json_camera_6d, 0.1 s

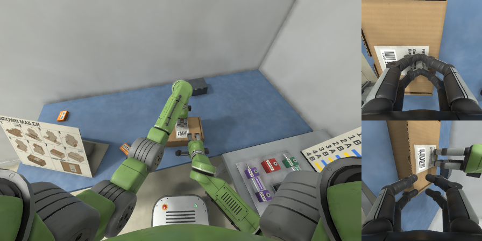R 61 99 705, -6 -31 95, -5 -95 -31, 15, tips 18 -16 147, 18 16 147, -18 15 147, -18 -16 146. L 5 6 809, 0 56 83, -7 -83 56, 0, tips 19 2 145, 18 -7 146, -18 -6 146, -18 4 145. Base. Head -2 56. Camera 770, 0 -56 -83
{"right": {"position": [0.061, 0.099, 0.705], "rotation": [-0.997, 0.064, -0.042, -0.048, -0.949, -0.310], "gripper": 0.015, "thumb": [0.018, -0.016, 0.147], "index": [0.018, 0.016, 0.147], "middle": [-0.018, 0.015, 0.147], "ring": [-0.018, -0.016, 0.146]}, "left": {"position": [0.005, 0.006, 0.809], "rotation": [-0.997, 0.059, -0.040, -0.071, -0.827, 0.558], "gripper": 0.000, "thumb": [0.019, 0.002, 0.145], "index": [0.018, -0.007, 0.146], "middle": [-0.018, -0.006, 0.146], "ring": [-0.018, 0.004, 0.145]}, "base": [0.000, 0.000, 0.000], "head": [-0.033, 0.978]}

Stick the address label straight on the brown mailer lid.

{"right": {"position": [0.104, 0.100, 0.695], "rotation": [-0.997, 0.062, -0.038, -0.047, -0.949, -0.312], "gripper": 0.015, "thumb": [0.018, -0.016, 0.147], "index": [0.018, 0.015, 0.147], "middle": [-0.018, 0.016, 0.147], "ring": [-0.018, -0.016, 0.147]}, "left": {"position": [0.005, -0.001, 0.799], "rotation": [-0.997, 0.061, -0.038, -0.072, -0.827, 0.558], "gripper": 0.000, "thumb": [0.019, -0.023, 0.129], "index": [0.018, 0.029, 0.121], "middle": [-0.018, 0.032, 0.120], "ring": [-0.018, -0.032, 0.120]}, "base": [0.000, 0.000, 0.000], "head": [-0.033, 0.978]}
